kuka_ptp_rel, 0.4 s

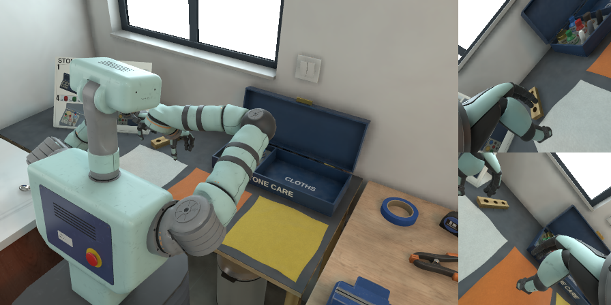R joints 115 26 -79 110 -145 112 -108, 406 81 154, -1 -1 -100, 100 1 -1, 52, tips 13 9 105, 18 72 106, 4 73 105. L joints 37 49 1 130 102 -139 89, 459 279 126, 0 0 -100, -100 5 0, 49, tips 12 -9 104, 17 -70 105, 3 -70 105. Torso joints 224. Base. Camera -350 -564 849, 70 43 -57, 54 -84 3

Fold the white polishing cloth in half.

R: PTP_REL {A1 0.40, A2 -10.13, A3 -4.94, A4 -8.09, A5 0.07, A6 -4.94, A7 5.86}
R: GRIP(54.4)
R: SET_thumb({thumb_x 0.0, thumb_y -2.2, thumb_z -0.9})
R: SET_index({index_x 0.0, index_y 2.0, index_z -1.0})
R: SET_middle({middle_x -0.3, middle_y -1.0, middle_z 0.0})
L: PTP_REL {A1 -13.57, A2 0.79, A3 14.43, A4 4.21, A5 2.05, A6 1.05, A7 -6.23}
L: GRIP(51.9)
